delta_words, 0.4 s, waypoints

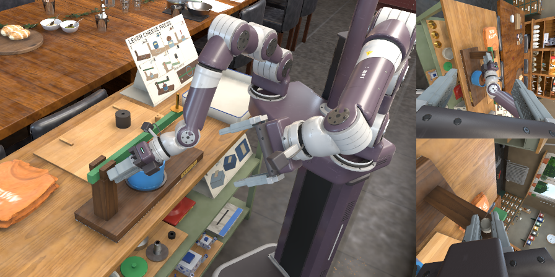R -183 743 839, -82 52 -23, -32 -76 -57, 21. L 96 494 636, -73 59 35, -35 -76 55, 94. Base. Camera 947, 5 58 81, 100 -9 0

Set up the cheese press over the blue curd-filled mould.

R left 1 up 1 away 1 tipaway 0 open 21 L right 0 tipaway 0 B500500500
